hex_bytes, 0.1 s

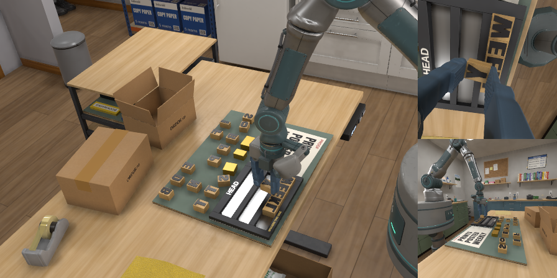R 85 912 917, 0 100 1, 80 1 -60, 35. Base. Camera 982, -6 62 78, 99 10 0

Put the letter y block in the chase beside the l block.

7068728197FF801793B91800800800
